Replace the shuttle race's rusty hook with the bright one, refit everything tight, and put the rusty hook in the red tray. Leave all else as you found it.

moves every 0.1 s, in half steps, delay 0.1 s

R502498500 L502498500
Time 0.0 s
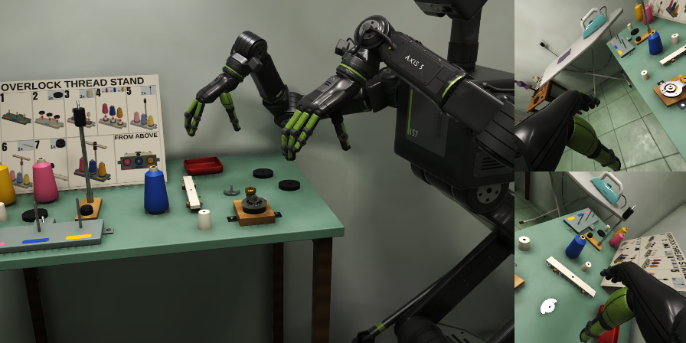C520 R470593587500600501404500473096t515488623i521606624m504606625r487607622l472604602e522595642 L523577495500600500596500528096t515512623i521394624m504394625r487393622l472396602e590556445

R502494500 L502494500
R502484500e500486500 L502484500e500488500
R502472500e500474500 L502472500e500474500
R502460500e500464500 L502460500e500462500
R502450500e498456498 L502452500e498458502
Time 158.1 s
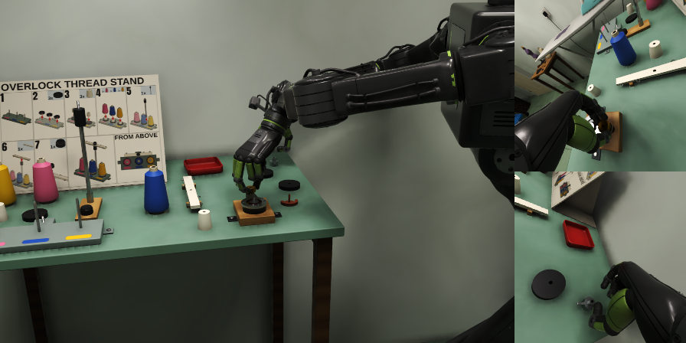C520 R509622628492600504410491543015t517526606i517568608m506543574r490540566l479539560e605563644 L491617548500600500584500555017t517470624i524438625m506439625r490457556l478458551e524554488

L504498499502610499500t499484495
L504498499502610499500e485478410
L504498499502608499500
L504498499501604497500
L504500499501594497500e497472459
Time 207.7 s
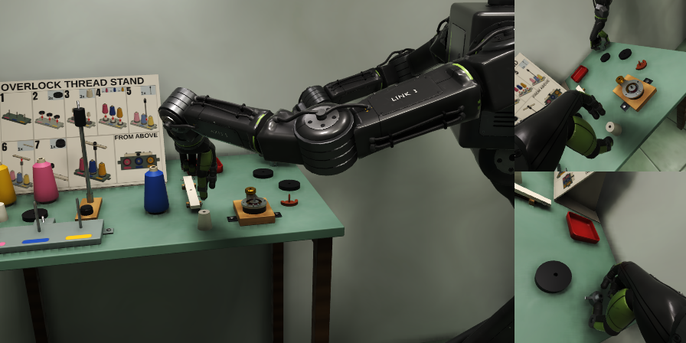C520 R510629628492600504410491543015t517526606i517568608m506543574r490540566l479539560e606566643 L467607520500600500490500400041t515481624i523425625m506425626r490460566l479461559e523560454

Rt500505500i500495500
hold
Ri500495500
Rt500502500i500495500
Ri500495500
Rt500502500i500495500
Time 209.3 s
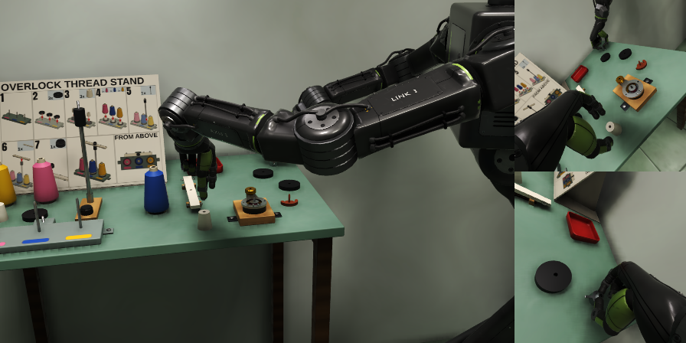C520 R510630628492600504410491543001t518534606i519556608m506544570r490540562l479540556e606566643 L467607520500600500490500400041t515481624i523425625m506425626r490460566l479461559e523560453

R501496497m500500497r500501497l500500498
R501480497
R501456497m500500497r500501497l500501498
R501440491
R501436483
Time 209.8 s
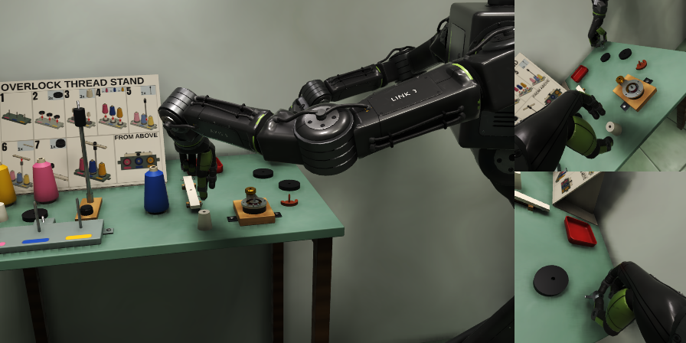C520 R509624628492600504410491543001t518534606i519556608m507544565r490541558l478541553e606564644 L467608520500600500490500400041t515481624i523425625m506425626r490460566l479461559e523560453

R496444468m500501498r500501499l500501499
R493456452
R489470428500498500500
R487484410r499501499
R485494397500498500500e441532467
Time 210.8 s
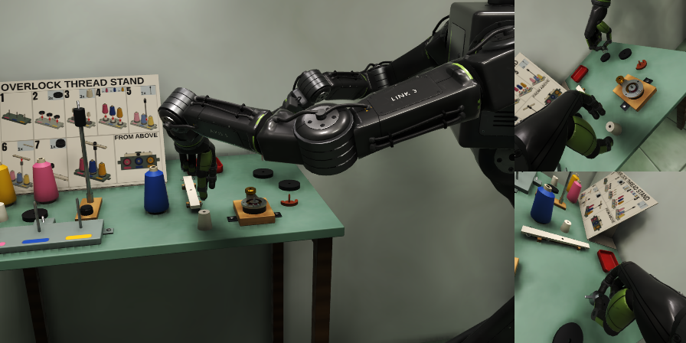C520 R502612587492600504409491541001t518534606i519556608m507545563r489543556l478542551e585574631 L467608520500600500490500400041t515481624i523425625m506425626r490460566l479461559e523560454

R484496394500498500500 Le496492501
R483494396500498500500
R483494396500496500500
R485496396
R488498405500498500500
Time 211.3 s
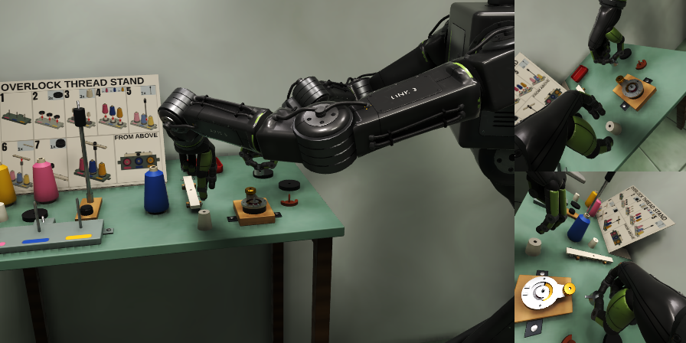C520 R497612559492600503408491538001t518534606i519556608m507545563r489543556l478542551e568579613 L467608520500600500490500400041t515481624i523425625m506425626r490460566l479461559e522559453

R488498418500498500500e461500433
R491500435e470496449
R494502456
R497510472
R499518484
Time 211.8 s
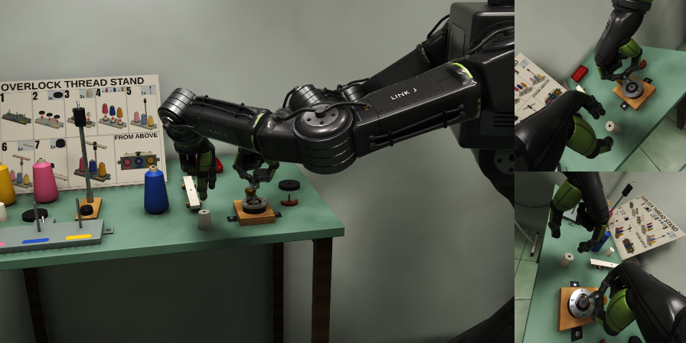C520 R494612541492600504408491537001t518534606i519556608m507545563r489543556l478542551e559580596 L467608520500600500490500400041t515481624i523425625m506425626r490460566l479461559e522559453

R502516493
R502508499
hold
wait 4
R503498503
hold
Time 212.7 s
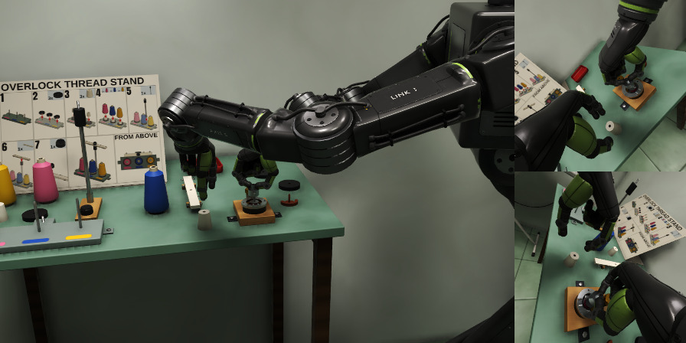C520 R494615539492600503408491537001t518534606i519556608m507545563r489543556l478542551e559582594 L467608520500600500490500400041t515481624i523425625m506425626r490460566l479461559e522559453

hold
R503508501500492500500
R503518501500484500500
R503520501500488500500
R503514501
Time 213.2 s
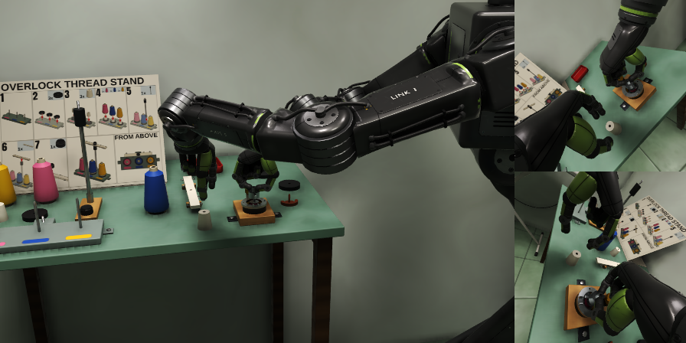C520 R494618539492600503406492532001t518534606i519556608m507545563r489543556l478542551e560582596 L467608520500600500490500400041t515481624i523425625m506425626r490460566l479461559e522559453

R502506499
hold
R502498499
R503498503
hold
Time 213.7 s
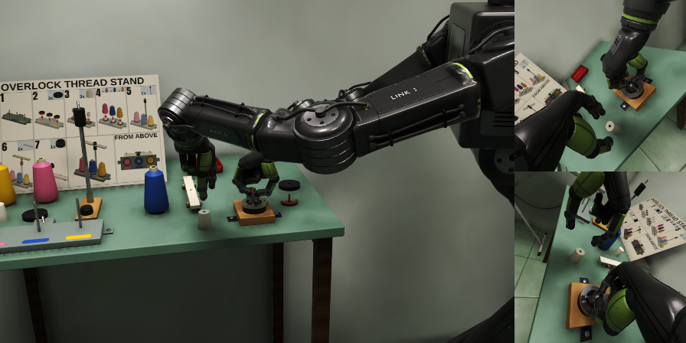C520 R494620539492600503405492530001t518534606i519556608m507545563r489543556l478542551e561583596 L467608520500600500490500400041t515481624i523425625m506425626r490460566l479461559e522559453

R501500504
R500500500
hold
R502500499
hold
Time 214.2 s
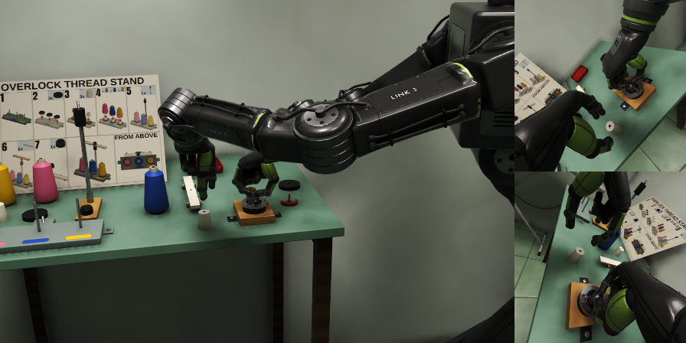C520 R494620539492600503405492530001t518534606i519556608m507545563r489543556l478542551e561583596 L467608520500600500490500400041t515481624i523425625m506425626r490460566l479461559e522559453

R503504501
R503508501
hold
hold
hold
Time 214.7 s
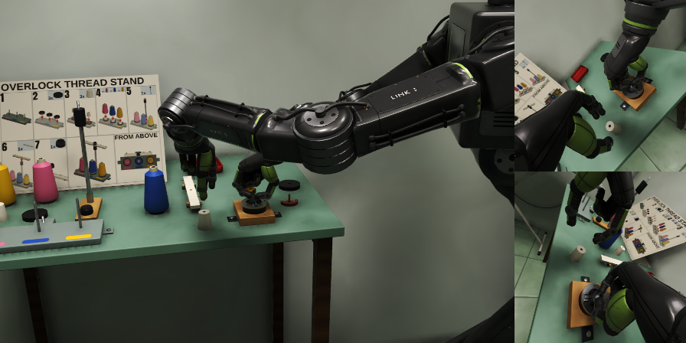C520 R494622539492600503405492530001t518534606i519556608m507545563r489543556l478542551e561584596 L467608520500600500490500400041t515481624i523425625m506425626r490460566l479461559e522559453

hold
R503504501
R503510501
R503510501
R503512501
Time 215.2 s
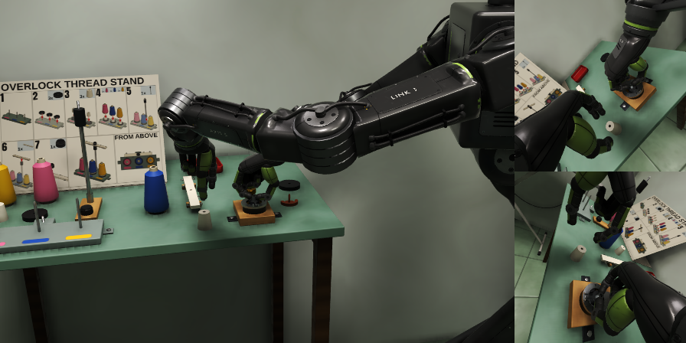C520 R494623539492600503405491530001t518534606i519556608m507545563r489543556l478542551e562584596 L467607520500600500490500400041t515481624i523425625m506425626r490460566l479461559e522559453

R503516501t499504498
R503520501
R501522502
R501524502t501504499i501494498
hold
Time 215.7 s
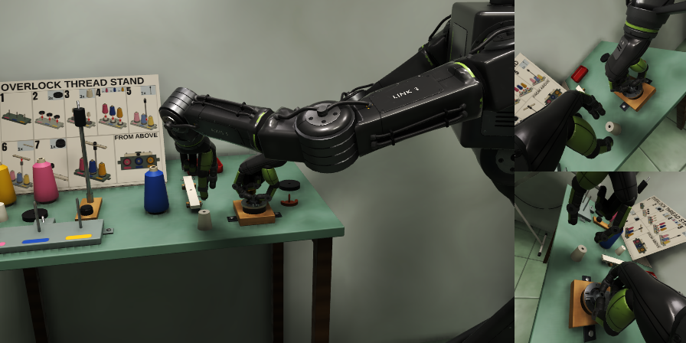C520 R494623539491600502405491530001t517535605i519557607m507545563r489543556l478542551e562585596 L468607520500600500490500400041t515481624i523425625m506425626r490460566l479461559e522559453

R501524504
hold
hold
R501514502
R501506502
R501500502e495494504
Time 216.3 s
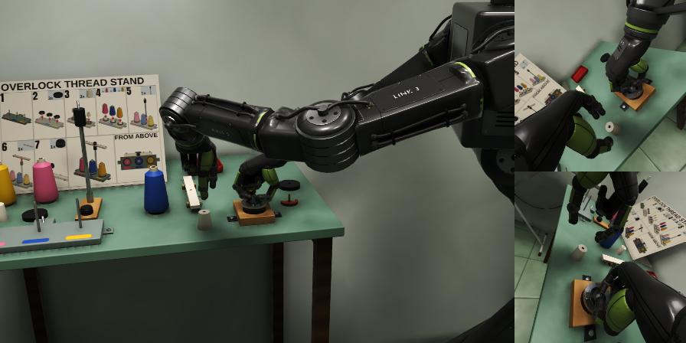C520 R494623539491600502405491530001t517535605i519557607m507545563r489543556l478542551e562585596 L468607520500600500490500400041t515481624i523425625m506425626r490460566l479461559e522559454

R501494502
R501492502
hold
R503492501
hold
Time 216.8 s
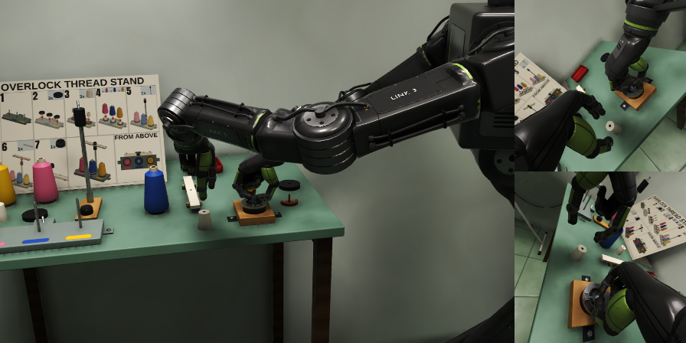C520 R494623539492600503405492530001t518534606i519556608m507545563r489543556l478542551e561584596 L467607520500600500490500400041t515481624i523425625m506425626r490460566l479461559e522559453

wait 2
Rt500503499i500497499
Rt500500499i500499500
Rt500498500i500502500
Rt500496499i500504499
R503496501t499490500i498512499m500499503r500499502l500499501
Rm500499506r501497503l501498505
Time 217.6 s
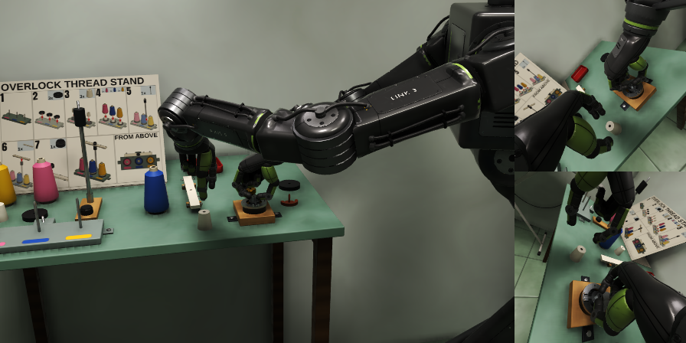C520 R494622539492600503405491530005t518532606i518558608m507545563r489543556l478542551e561583596 L467607520500600500490500400041t515481624i523425625m506425626r490460566l479461559e522559453

Rt500497500i499507500m500500506r500498506l500499503
Rt500501500m500500506r500499504l501498503
Rm500500505r500500503l501498503
Rm500500504r500500502
R505488503r500500502
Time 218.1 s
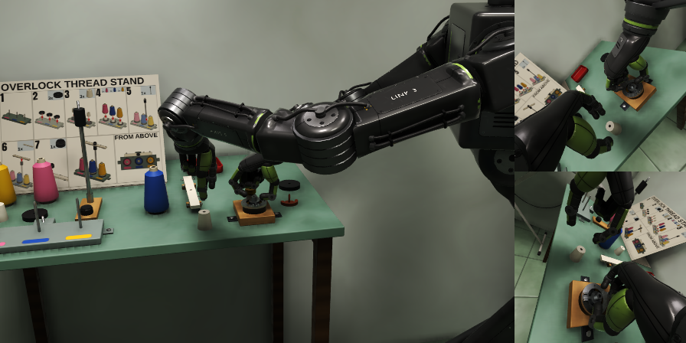C520 R494622539492600503405492530016t517525606i517568608m507543572r490540562l478539556e561583596 L467608520500600500490500400041t515481624i523425625m506425626r490460566l479461559e522559453

R511470509r500500502l500500501
R526462523t500501499i500498499r500500503l500501502
R545472542t501504499i501496499m500500499r500501500l500501500
R563488557t500501500i500499500m500500501r500501501l500501501
R575498568t500503499i500498499m500500499r500500499l501500500e554502575
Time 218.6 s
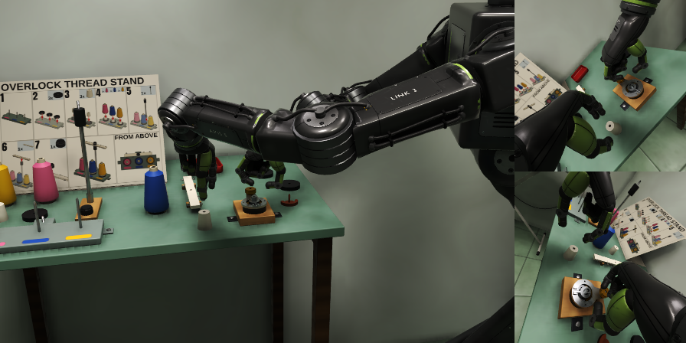C520 R499616544492600503405491530013t517527606i517567607m507544573r490540565l478539559e563583602 L467608520500600501490501400041t515481624i523425625m506425626r490460566l479461559e522559453

R570504565t500499500i500499500m500500501r500500501l501500501e555498570
R557514551t500502499i500497499m500500499r500500499l500500499e550498555
R537526530t500499501i500501501m500500501r500500501l500500501
R517536513t500501500i500499500l501500500
R506534504t500500501i500501501l500500501
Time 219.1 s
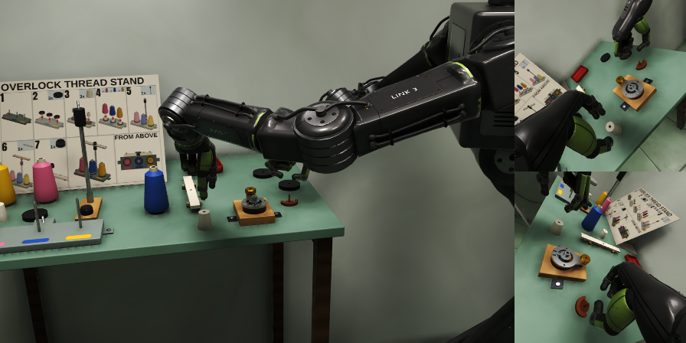C520 R515619559492600502405491530010t517529605i518564607m507544573r490540565l479539559e577583618 L468607520500600500490500400041t515481624i523425625m506425626r490460566l479461559e522559453

hold
hold
hold
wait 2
R499498498
hold
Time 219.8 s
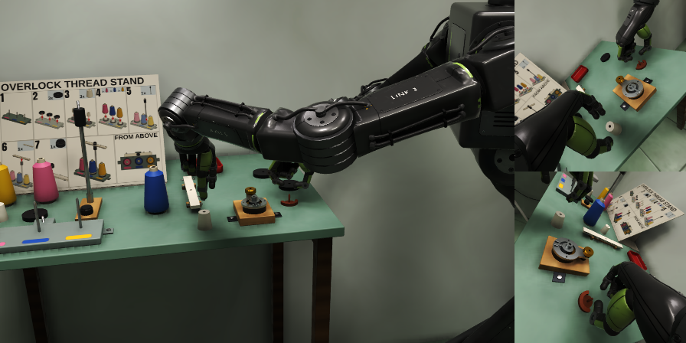C520 R516623559492600502405492530010t517529606i518565608m507544574r490540566l478539560e579585618 L467607520500600500490500400041t515481624i523425625m506425626r490460566l479461559e522559453

R501498497
hold
hold
R500516500
R499532498
R499534498
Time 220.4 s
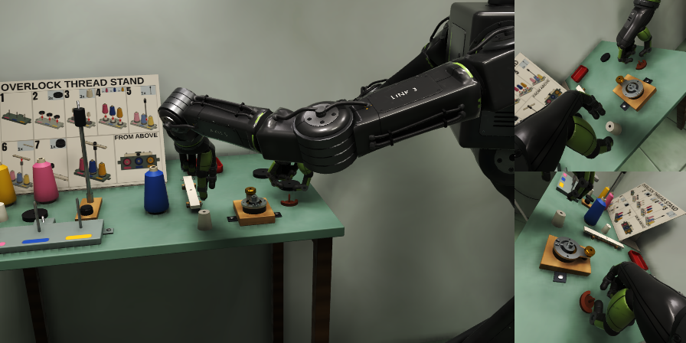C520 R515626559492600503405492530010t517529606i518565608m507544574r490540566l478539560e579585618 L467607520500600500490500400041t515481624i523425625m506425626r490460566l479461559e522559453

R502524499
R502512499
R502502499501500502500
hold
hold
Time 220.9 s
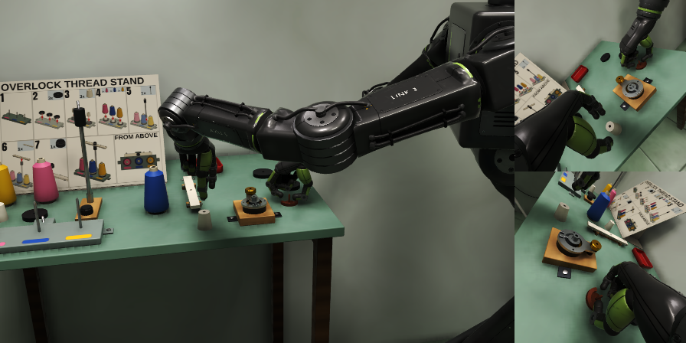C520 R515630559492600503405491530010t517529606i518565608m507544574r490540566l478539560e581587617 L467607520500600500490500400041t515481624i523425625m506425626r490460566l479461559e522559453

Rt500505500i500495500
hold
Ri500495500
Ri501495500
Rt500501500i501495500
Rt500501500i501495500
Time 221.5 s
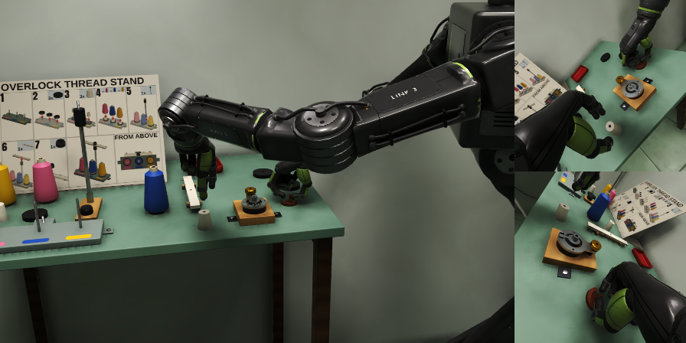C520 R515630559492600503405491530002t517534606i518559608m507544574r490540566l478539560e581587617 L467607520500600500490500400041t515481624i523425625m506425626r490460566l479461559e522559453

Rt500503500i500495500
Rt500503500i500495500
Rt500503500
Rt500500499i500499499
Rt501502498i501497497m500500498r500500498l501500498
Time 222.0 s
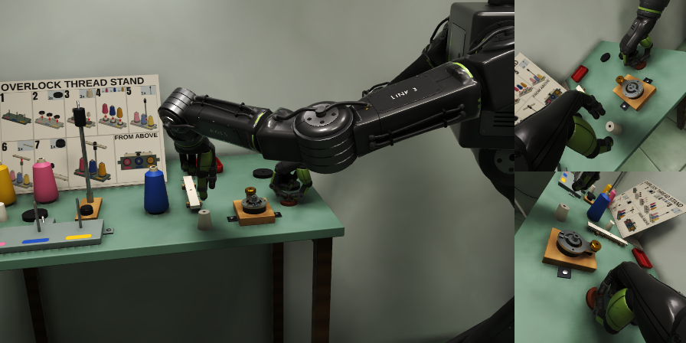C520 R515630559492600503405491530000t517536607i519553609m507544574r490540566l478539560e581587617 L467607520500600500490500400041t515481624i523425625m506425626r490460566l479461559e522559453

Rm500500497r500500497
Rt501504498i501496498m500500497r500500497l501500497
Rm500500497r500500497
Rm500500497r500500497l501500497
Rm500500497r500500497
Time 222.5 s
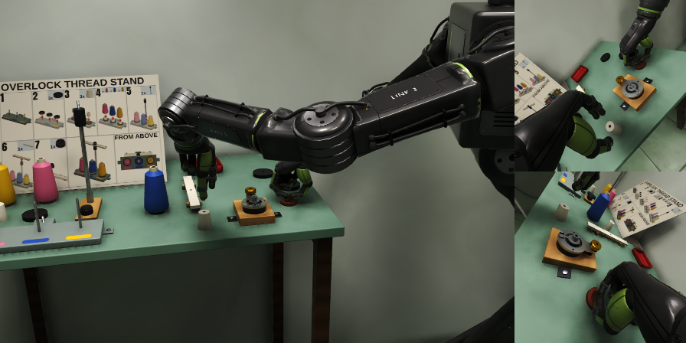C520 R515630559492600503405491530000t518537606i519552608m507544571r490540562l479539557e581587617 L467607520500600500490500400041t515481624i523425625m506425626r490460566l479461559e522559453

Rm500500497r500500497l500500498
R502494499
R502476499m500500497r500501498l500501499
R501454502e484482508
R497442505
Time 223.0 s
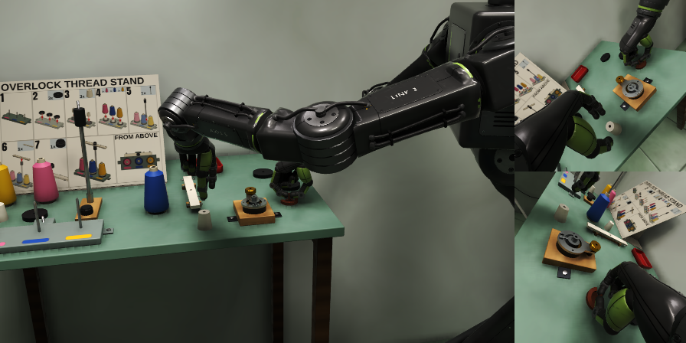C520 R515629559492600503405491530000t518537606i519552608m507544566r490540559l479539554e580587617 L467608520500600500490500400041t515481624i523425625m506425626r490460566l479461559e522559453

R493440511m500501499r499501499l500501499
R482446521
R469456533500502500500
R456474550500506500500
R445488562500506500500
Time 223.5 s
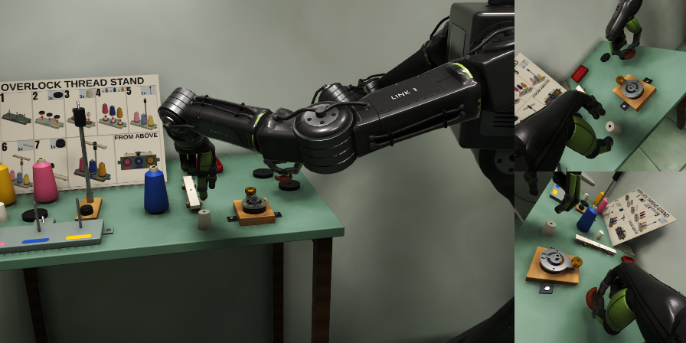C520 R511615563491600503405491531000t518537606i519552608m507545564r490541557l478541552e576581620 L467607520500600500490500400041t515481624i523425625m506425626r490460566l479461559e522559453

R436496569500506500500e498474520
R434498574500508500500e495474516
R432498575500508500500e493478511
R432498575499506503500e491482505
R433496572499506503500e488484502
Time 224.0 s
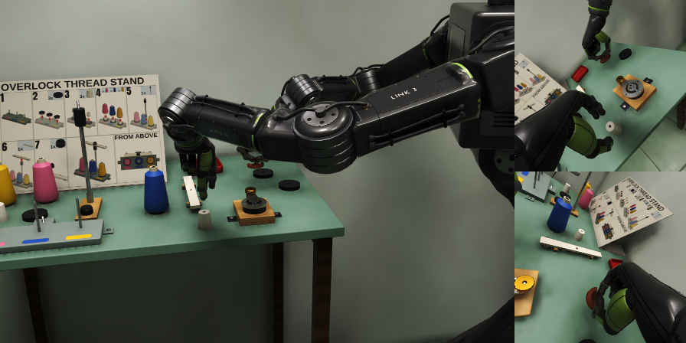C520 R493614582493600503407492537000t518537606i519552608m507545564r490541557l478541552e575574625 L467607520500600500490500400041t515481624i523425625m506425626r490460566l479461559e522559453

R434496574501508502500e480484496
R433498572501506502500e475486489
R433498572501506502500e472484484
R433498572501506502500e466482480
R433498571501508502500e460480473
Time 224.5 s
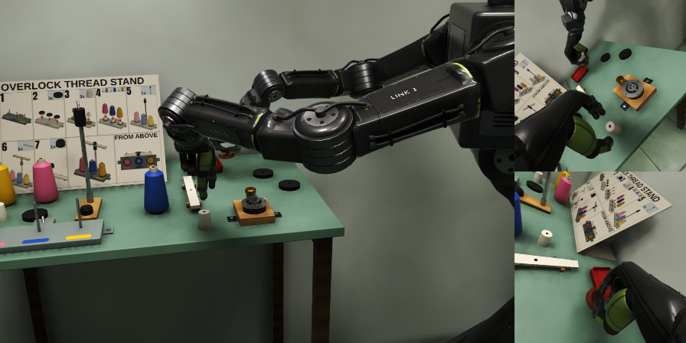C520 R475614603492600503410492542000t518537606i519552608m507545564r490541557l478541552e571570624 L467607520500600500490500400041t515481624i523425625m506425626r490460566l479461559e522559453

R439498564500506500500
R449496555501504502500
R463496540501504502500
R475496525
R489498512
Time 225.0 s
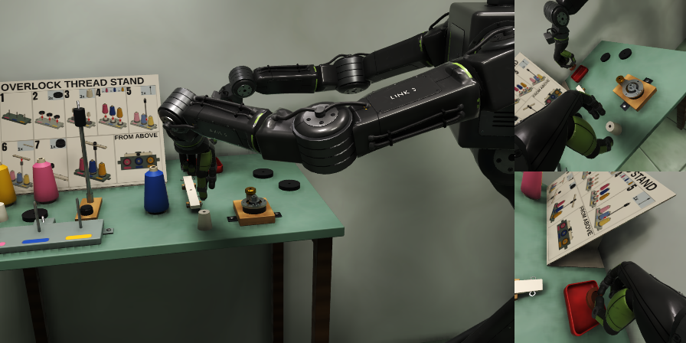C520 R459614620493600503412492547000t518537606i519552608m507545564r490541557l478541552e561564617 L467608520500600500490500400041t515481624i523425625m506425626r490460566l479461559e522559453

hold
hold
hold
hold
hold
hold
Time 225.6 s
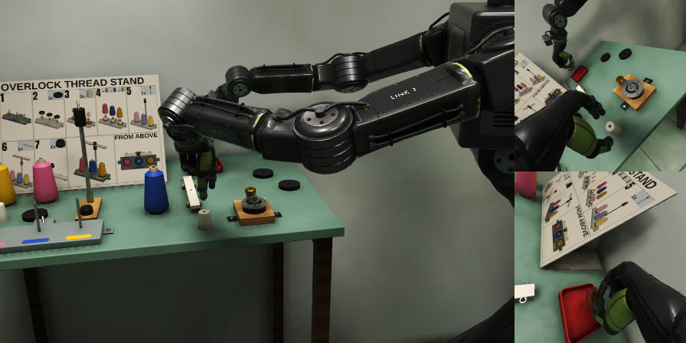C520 R458614621492600504412491547000t518537606i519552608m507545564r490541557l478541552e560564615 L467608520500600500490500400041t515481624i523425625m506425626r490460566l479461559e522559453

hold
R503516501
R503534503
R503540503500502500500
R503534503
R504530501
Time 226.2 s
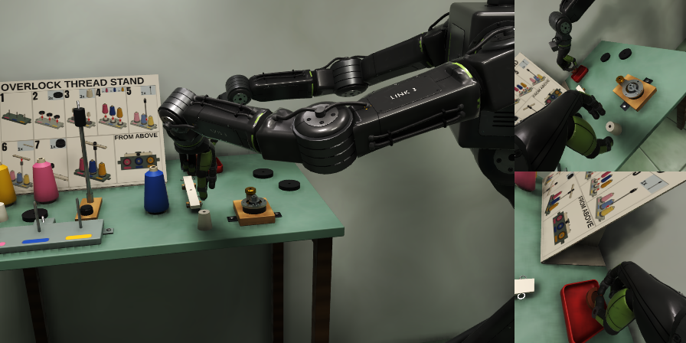C520 R458621622492600504413492548000t518537606i519552608m507545564r490541557l478541552e559566614 L467608520500600500490500400041t515481624i523425625m506425626r490460566l479461559e522559453

R504528499
R501528497
R502526499
R504514499
hold
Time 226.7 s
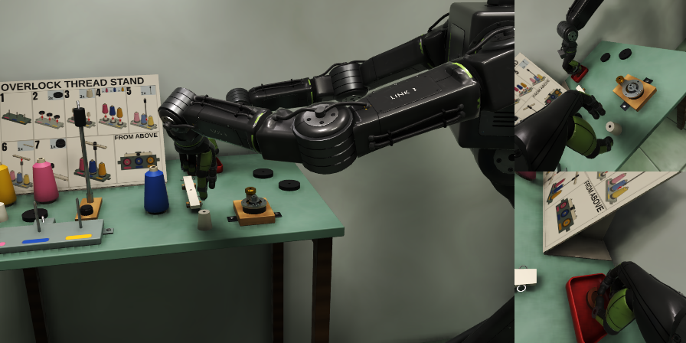C520 R458630622493600504413492548000t518537606i519552608m507545564r490541557l478541552e559569610 L467607520500600500490500400041t515481624i523425625m506425626r490460566l479461559e522559453

hold
hold
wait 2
Rt500502499i500498499
Rt501500500i500499500
Rt500498500i500502500
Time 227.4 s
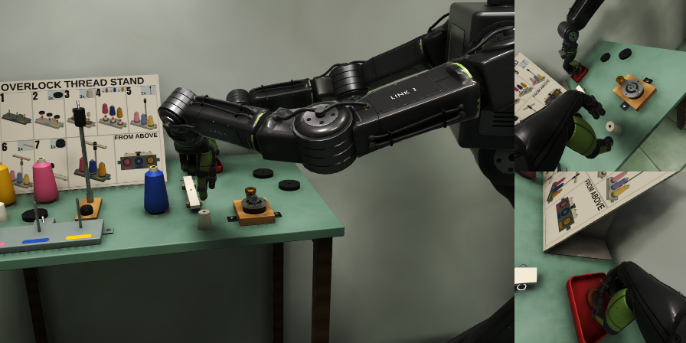C520 R458630622492600504413491548000t518536606i519552608m507545564r490541557l478541552e559569610 L467608520500600500490500400041t515481624i523425625m506425626r490460566l479461559e522559453

Rt500496500i500504500
Rt500494500i499510499m500499503r500500502l500500502
Ri499508500m500499505r500498503l500500503
Rt500500501i499505500m500500506r500499506l500500503
Rm500500506l500500503
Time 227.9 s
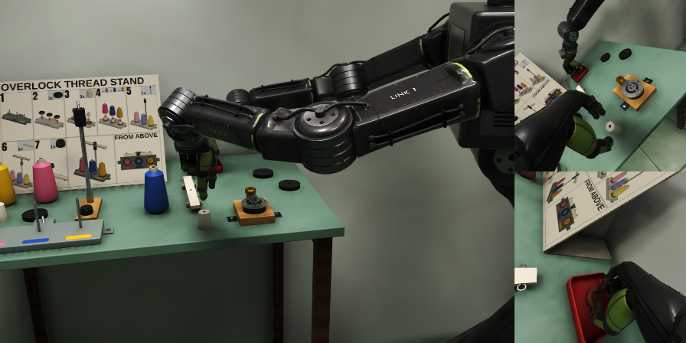C520 R458630622492600504413491548008t518530606i518562607m507544568r490540560l478541555e559569610 L467607520500600500490500400041t515481624i523425625m506425626r490460566l479461559e522559453

Rm499500505r500500504l501498503
Rl501498503
Rr500500502
Rm500500501
R503484497l500500501
R503460497
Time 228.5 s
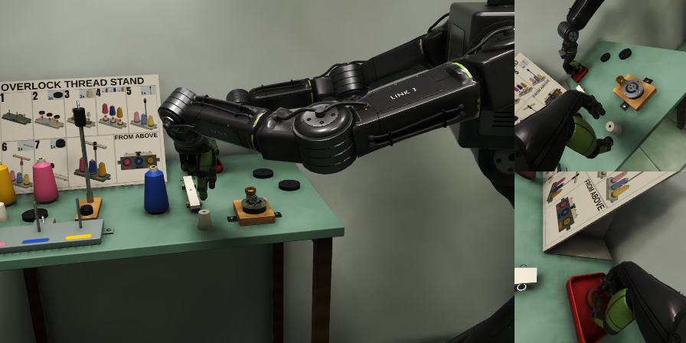C520 R458630622492600504413491548006t518532607i518562608m506544574r490540566l479539559e559569610 L467607520500600500490500400041t515481624i523425625m506425626r490460566l479461559e522559453

R502440499
R504430499
R504428499
R502426499e494468515
R502434499t498488501i498512500e494468513
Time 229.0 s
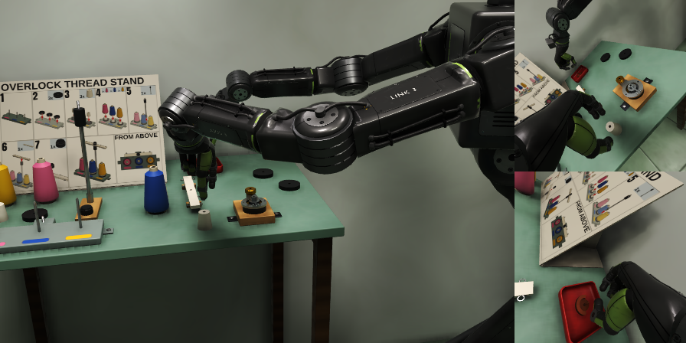C520 R458615622492600504413491548006t518532607i518562608m506544574r490540566l478539560e560565615 L467607520500600500490500400041t515481624i523425625m506425626r490460566l479461559e522559453

R504450499t498487499i498513500
R504470499t499489499
hold
R501494497t500498500
hold
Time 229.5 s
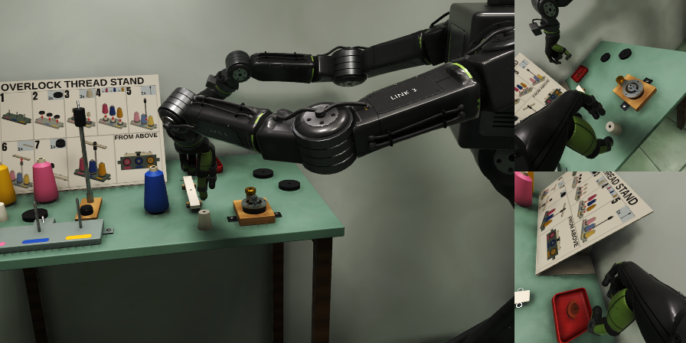C520 R458605622492600504413491548025t517519606i516575608m506544574r490540566l478539560e560560618 L467607520500600500490500400041t515481624i523425625m506425626r490460566l479461559e522559453

hold
hold
hold
hold
hold
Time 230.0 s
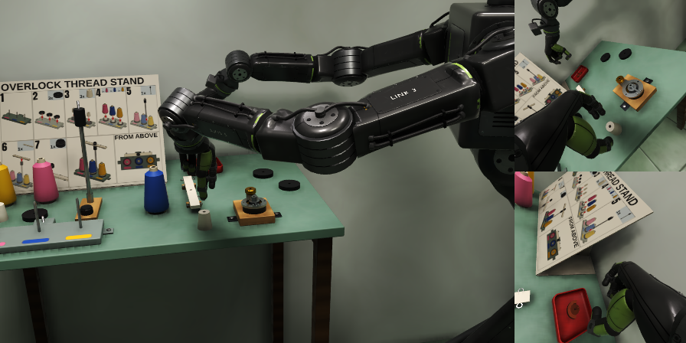C520 R458605622492600504413491548026t516519606i516575608m506544574r490540566l478539560e560560618 L467607520500600500490500400041t515481624i523425625m506425626r490460566l479461559e522559453

hold
hold
hold
hold
hold
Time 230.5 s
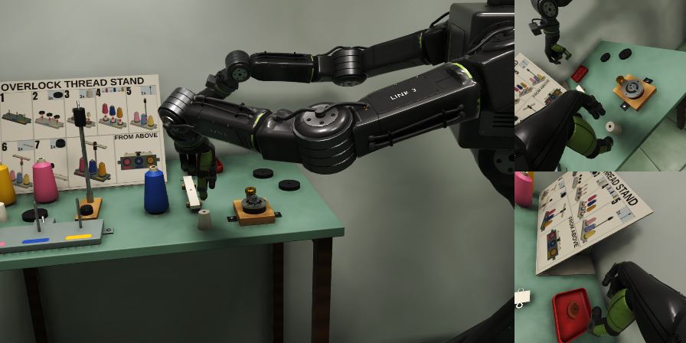C520 R458605622492600504413491548026t516519606i516575608m506544574r490540566l478539560e560560618 L467607520500600500490500400041t515481624i523425625m506425626r490460566l479461559e522559453

done
